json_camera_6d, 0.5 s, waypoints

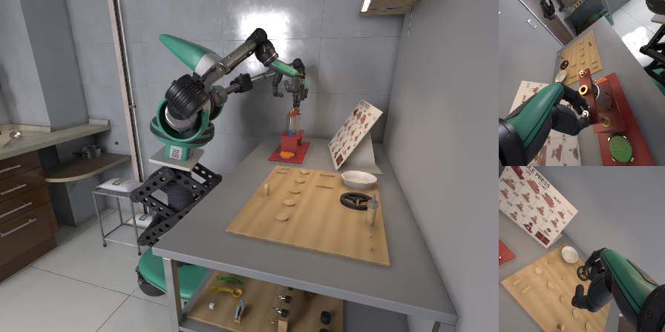R 137 -241 996, 5 94 34, 100 -4 -6, 17, tips 17 24 106, 17 70 108, 6 43 74, -10 40 66, -21 39 59. L 246 -320 1466, 0 94 34, 5 -34 94, 10, tips 16 -32 124, 24 -59 126, 6 -57 124, -10 -41 58, -21 -40 53. Base. Camera 447, 0 -94 -35
{"right": {"position": [0.137, -0.241, 0.996], "rotation": [0.046, -0.345, 0.937, 0.997, -0.035, -0.062], "gripper": 0.017, "thumb": [0.017, 0.024, 0.106], "index": [0.017, 0.070, 0.108], "middle": [0.006, 0.043, 0.074], "ring": [-0.010, 0.040, 0.066], "little": [-0.021, 0.039, 0.059]}, "left": {"position": [0.246, -0.320, 1.466], "rotation": [-0.999, -0.014, 0.048, 0.050, -0.338, 0.940], "gripper": 0.010, "thumb": [0.016, -0.032, 0.124], "index": [0.024, -0.059, 0.126], "middle": [0.006, -0.057, 0.124], "ring": [-0.010, -0.041, 0.058], "little": [-0.021, -0.040, 0.053]}, "base": [0.000, 0.000, 0.000]}

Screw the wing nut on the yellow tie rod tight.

{"right": {"position": [0.137, -0.241, 0.996], "rotation": [0.046, -0.346, 0.937, 0.997, -0.035, -0.062], "gripper": 0.017, "thumb": [0.017, 0.024, 0.106], "index": [0.017, 0.069, 0.108], "middle": [0.006, 0.043, 0.074], "ring": [-0.010, 0.040, 0.066], "little": [-0.021, 0.039, 0.059]}, "left": {"position": [0.245, -0.337, 1.459], "rotation": [-0.645, 0.264, -0.717, -0.764, -0.227, 0.604], "gripper": 0.027, "thumb": [0.015, -0.026, 0.124], "index": [0.024, -0.068, 0.126], "middle": [0.006, -0.068, 0.125], "ring": [-0.010, -0.041, 0.061], "little": [-0.022, -0.040, 0.056]}, "base": [0.000, 0.000, 0.000]}
